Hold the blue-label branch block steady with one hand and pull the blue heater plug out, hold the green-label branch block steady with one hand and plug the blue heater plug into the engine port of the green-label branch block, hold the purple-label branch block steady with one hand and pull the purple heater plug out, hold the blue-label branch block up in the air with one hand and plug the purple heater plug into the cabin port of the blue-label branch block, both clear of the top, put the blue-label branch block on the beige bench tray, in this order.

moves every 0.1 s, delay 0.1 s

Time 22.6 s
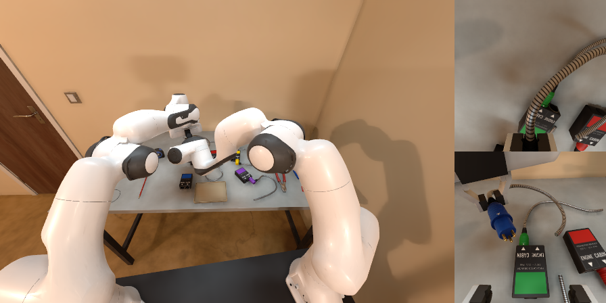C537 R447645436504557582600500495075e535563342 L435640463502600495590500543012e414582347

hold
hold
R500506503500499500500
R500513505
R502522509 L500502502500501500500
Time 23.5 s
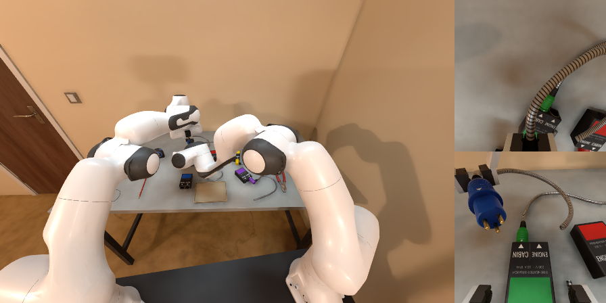C537 R447658440503557582600501496075e532572346 L435644465499600496590502543012e415589349

R499519500 L500513505501501502500
R500512500 L501507502
R500508500 L501506500
hold
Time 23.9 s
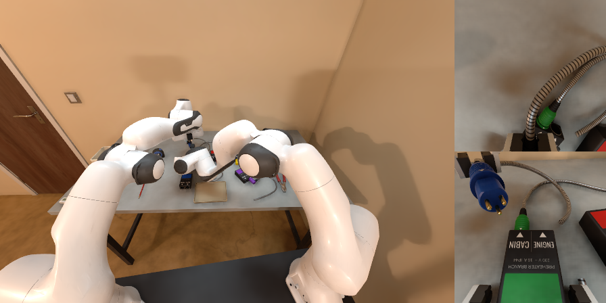C537 R448665441503557582600501496075e530575347 L435650467496600497591505542012e416592350

hold
hold
R500500500500500500460
R500500500500500500460
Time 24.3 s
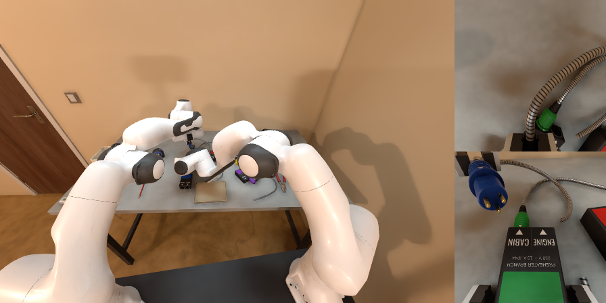C537 R447666441502557582600501496075e530575348 L435650467496600497591504542012e416592350

R500500500500500500460
hold
R500500500500500500460
R500500500500500499490
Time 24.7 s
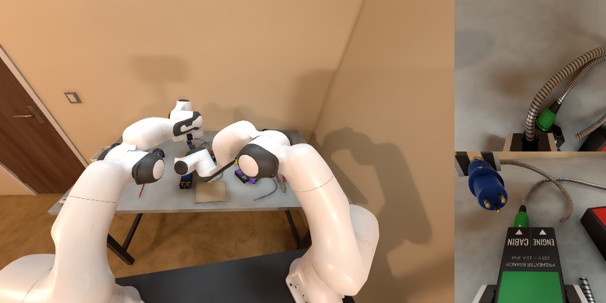C537 R447666441502557582600501496060e530575348 L435650467496600497591504542012e416592350

R500500498500497499490 L500501500
R499500495500492500490 L500504500
R499500493500488500500 L500507500
R499500492500486500500 L500508501
